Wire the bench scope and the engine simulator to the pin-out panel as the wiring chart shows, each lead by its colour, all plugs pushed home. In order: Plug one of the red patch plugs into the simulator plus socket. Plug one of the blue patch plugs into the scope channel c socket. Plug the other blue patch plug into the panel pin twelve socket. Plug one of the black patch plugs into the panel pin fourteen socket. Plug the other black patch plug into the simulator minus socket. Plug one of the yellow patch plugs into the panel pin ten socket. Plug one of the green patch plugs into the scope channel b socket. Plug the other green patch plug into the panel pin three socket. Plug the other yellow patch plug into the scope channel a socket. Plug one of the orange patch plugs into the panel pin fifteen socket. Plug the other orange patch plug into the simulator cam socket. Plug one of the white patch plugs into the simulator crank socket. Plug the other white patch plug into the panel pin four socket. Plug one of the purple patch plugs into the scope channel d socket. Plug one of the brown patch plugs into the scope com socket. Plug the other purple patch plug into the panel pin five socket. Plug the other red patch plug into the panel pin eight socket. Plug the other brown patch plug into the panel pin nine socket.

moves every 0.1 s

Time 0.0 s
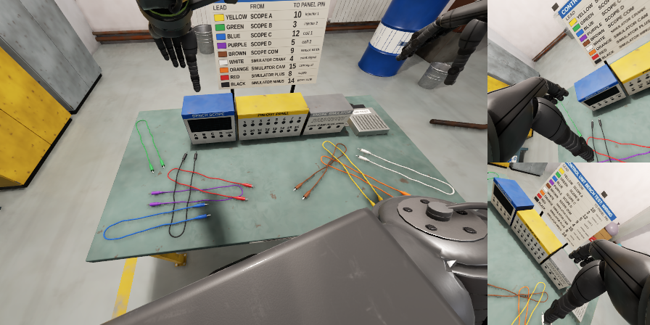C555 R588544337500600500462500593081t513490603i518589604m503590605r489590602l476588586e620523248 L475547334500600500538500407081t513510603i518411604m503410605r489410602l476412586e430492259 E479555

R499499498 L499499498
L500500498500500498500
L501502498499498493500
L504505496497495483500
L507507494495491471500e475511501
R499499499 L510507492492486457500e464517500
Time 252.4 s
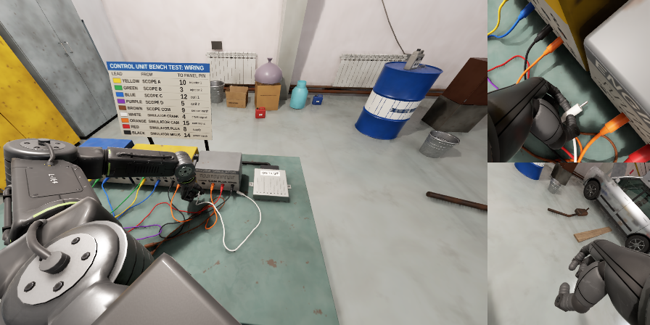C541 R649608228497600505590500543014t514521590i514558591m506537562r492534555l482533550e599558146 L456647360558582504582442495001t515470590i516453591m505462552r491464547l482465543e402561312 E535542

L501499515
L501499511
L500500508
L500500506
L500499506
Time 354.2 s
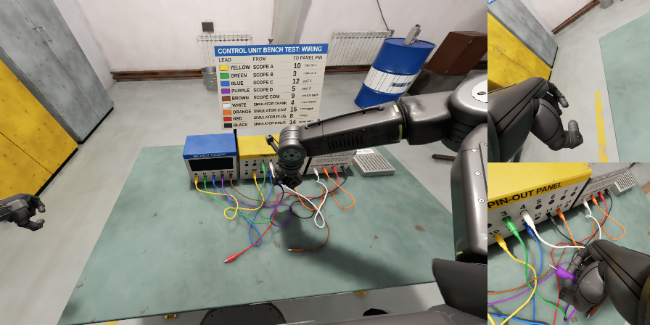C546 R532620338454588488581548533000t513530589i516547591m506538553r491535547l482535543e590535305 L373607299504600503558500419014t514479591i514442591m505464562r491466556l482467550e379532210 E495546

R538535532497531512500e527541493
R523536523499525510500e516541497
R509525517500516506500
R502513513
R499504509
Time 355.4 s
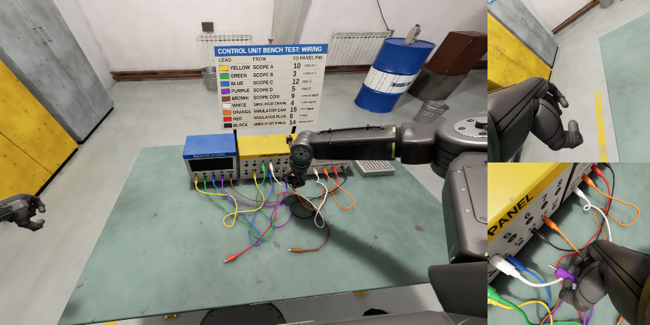C546 R539632350442582501581558508000t513530589i516547591m506538553r491535547l482535543e597550304 L373607299504600503558500419014t514479591i514442591m505464562r491466556l482467550e379532210 E495546

R497500515496505500500t505520488i505479482r500501500
R496501523495506500500
R495501526495506499500
R496501523
R497500519498502500500
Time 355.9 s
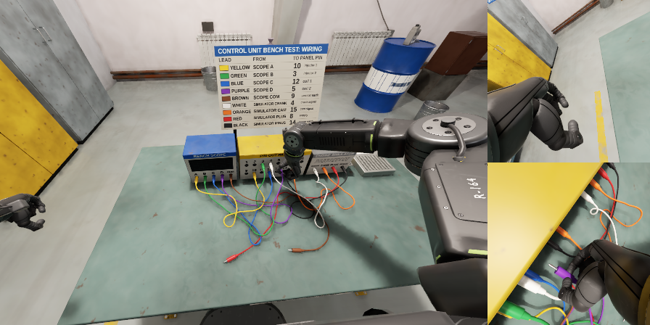C546 R537633359443582499582557498000t514529589i516547591m506538553r491536547l482535543e590552308 L373607299504600503558500419014t514479591i514442591m505464562r491466556l482467550e379532210 E495546

R499499514
R500499510500501500500
R501499508
R500499506
R500499506
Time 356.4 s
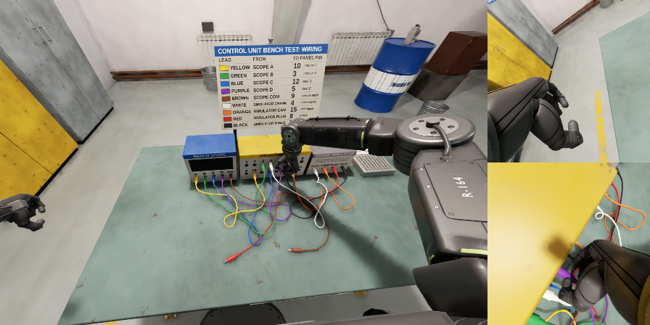C546 R536633364443582499582557497000t514529589i516547591m506538553r491536547l482535543e586554310 L373607299504600503558500419014t514479591i514442591m505464562r491466556l482467550e379532210 E495546

R500499506
R500499506
R500499506
R500500505
hold
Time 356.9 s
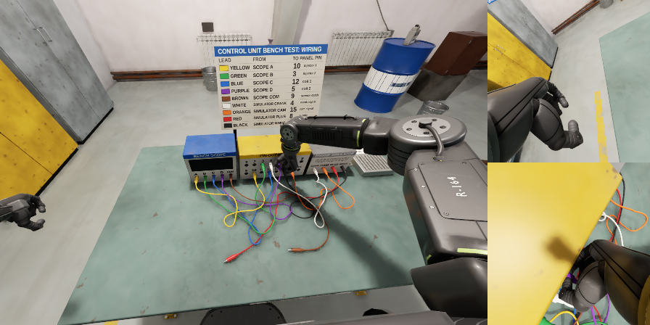C546 R536633367443582499582557497000t513530589i516547591m506538553r491536547l482535543e584555312 L373607299504600503558500419014t514479591i514442591m505464562r491466556l482467550e379532210 E495546

hold
hold
R500499503
R499499504
R499499505
R499499506
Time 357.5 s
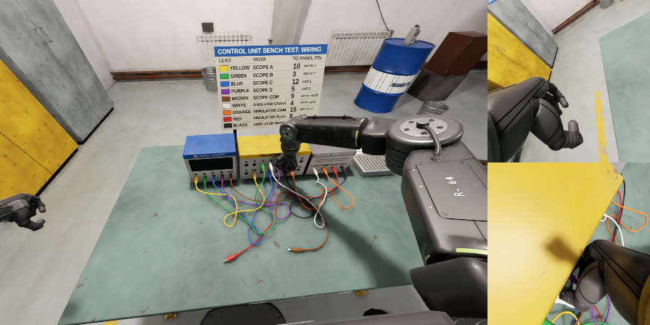C546 R536633368443582499582557497000t513530589i515547591m506538553r491536547l482535543e583555312 L373607300504600503558500419014t514479591i514442591m505464562r491466556l482467550e379532211 E495546

R498499506
R497499507
R498498507
R498497507t507519489
R499498507t506520487i505480484
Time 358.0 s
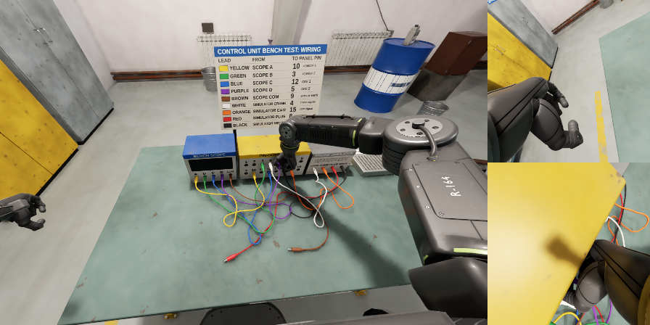C546 R535633369443582500582557497000t512530589i515547591m506538553r491536547l482535543e582556313 L373607300504600503558500419014t514479591i514442591m505464562r491466556l482467550e379532211 E495546

R499499506
hold
hold
R498499504
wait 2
R500499501t504511495i503488493
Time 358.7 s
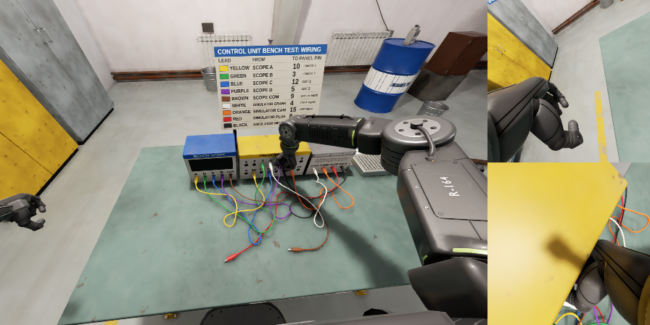C545 R535633369443582500582557497000t511531589i515547592m506538553r491536547l482535543e581556313 L373607300504600503558500419014t514479591i514442591m505464562r491466556l482467550e379532211 E495546

R501500498t501500500i500499500
R501500497t500499500i500501500
R501499498t500498500
R504495497t500498500i500501500e503494498
R507489494500499500500t500497500i500502500e506489497
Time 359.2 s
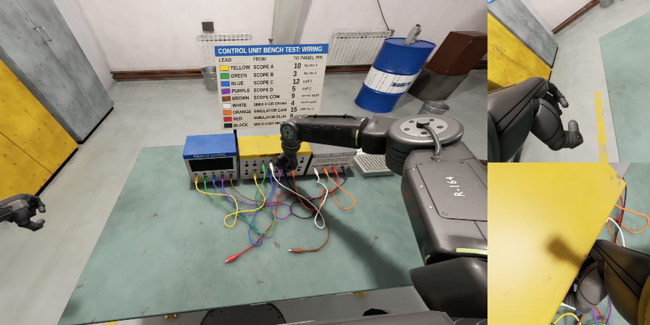C546 R536632368443582500582557497004t510528589i515550592m506538553r491536547l482535543e583555311 L373607299504600503558500419014t514479591i514442591m505464562r491466556l482467550e379532210 E495546

R512481486502494498500t501491502i499509499m500499503r500500502l500499503e516483492
R515473477503487497500t503494501m500499506r500499503
R518465463504481495500i499506500m500499506r500498506l500498505
R518461453504478494500i500501500m500500505
R515464452504479494500t501500500m500500504r500500503l500500502
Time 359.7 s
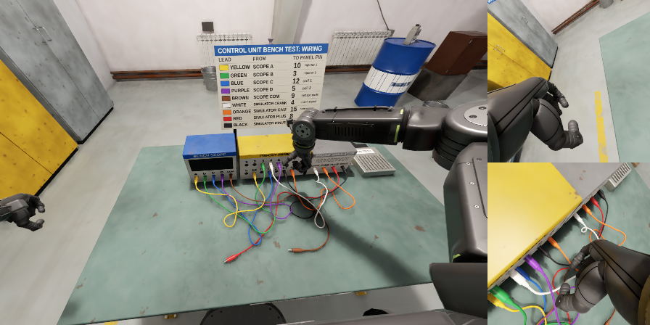C546 R543618354449586492584551520014t513521590i514558592m506536560r491534553l481533548e595545304 L373607299504600503558500419014t514479591i514442591m505464562r491466556l482467550e379532210 E495546

R510472460503482495500r500500502l501500501
R505483475502489496500r500500502l501500501
R503493488500494498500
R501498497t501500500l500500501
Rr500500501l500500501
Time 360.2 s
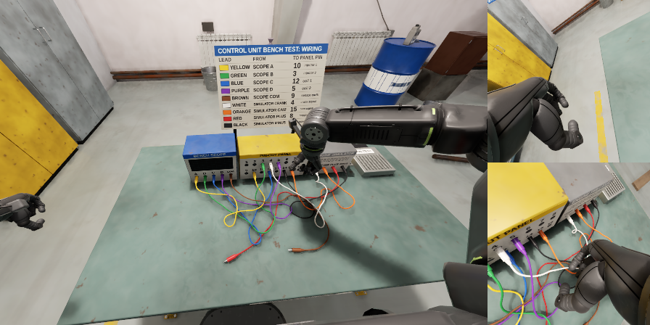C546 R545613346454588488582547532014t514521590i514558591m506536562r491534555l482533549e603541298 L373607299504600503558500419014t514479591i514442591m505464562r491466556l482467550e379532210 E495546

hold
R499498497500499500500e497494501
R491493491502490497500e492484502
R480490483503479495500e487479504
R465495473505468492500e481481509
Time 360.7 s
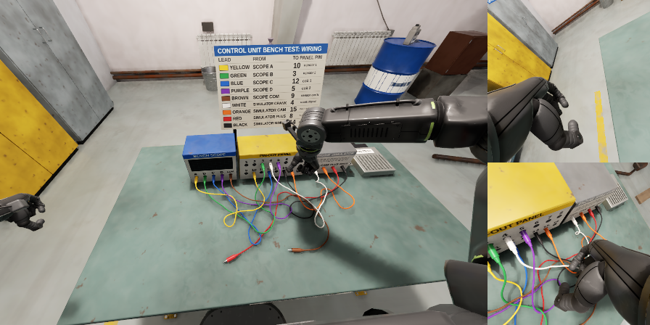C546 R541611343460590483578543545014t514521590i514558591m506536562r491534556l482533550e600537299 L373607299504600503558500419014t514479591i514442591m505464562r491466556l482467550e379532210 E495546

R453504464507461491500e473487515
R447514458509458491500e466493520
R446520456510457493500e461498522
R448525457510457495500
R449529457511456496500
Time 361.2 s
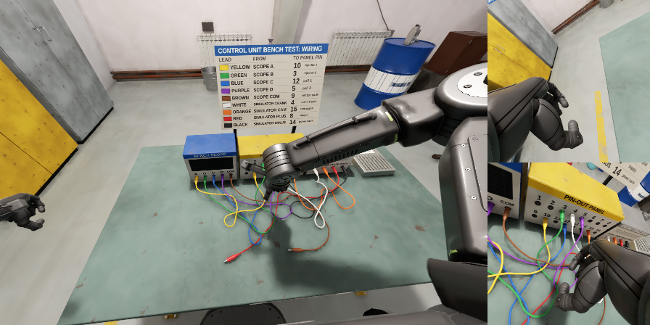C546 R519619324485597479537525590014t514521590i514558591m506536562r491534556l482533550e585533307 L373607299504600503558500419014t514479591i514442591m505464562r491466556l482467550e380532210 E495546

R450534458512456498500
R452537459512457499500
R455542462512457502500
R459545465512458503500
R469544473510463504500
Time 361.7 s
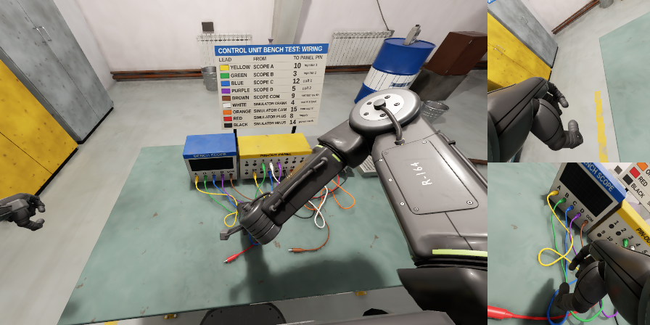C546 R499637308496600492473507596014t514521590i514558591m506536562r491534556l482533550e565546316 L373607299504600503558500419014t514479591i514442591m505464562r491466556l482467550e380532210 E495546

R480538481508470504500
R491524490505481504500e500528500
R497512496
R500503499
hold
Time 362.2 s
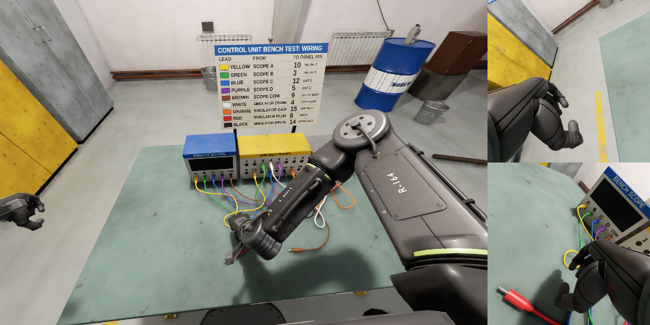C546 R495644305494600497452500588014t514521590i514558591m506536562r491534556l482533550e562556317 L373606299504600503558500419014t514479591i514442591m505464562r491466556l482467550e380532210 E495546

R501500499500500500500
R501500498
R500501487
R499503475500501500500
R498506470e491525499
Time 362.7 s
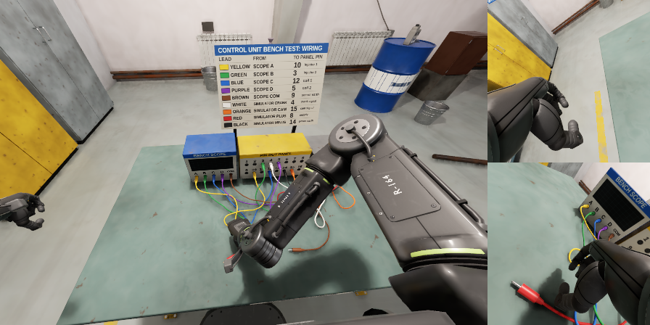C546 R495645299494600496453500588014t514521590i514558591m506536562r491534556l482533550e561559317 L373606299504600503558500419014t514479591i514442591m505464562r491466556l482467550e380532210 E495546

R498509472e495531497
R499511476500501500500e496531496
R499513479e498532495
R500513486e501528494
R500514493e505522495
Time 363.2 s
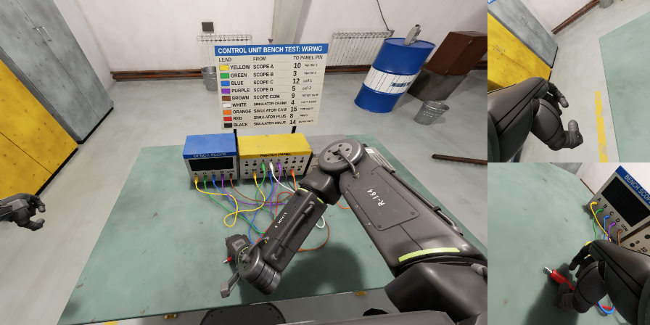C546 R494651291494600497454500589014t514521590i514558591m506536562r491534556l482533550e559572315 L373607299504600503558500419014t514479591i514442591m505464562r491466556l482467550e380532210 E495546

R501513497
R501511499
R501507499
R501503499
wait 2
R501499499t500505501i500496501
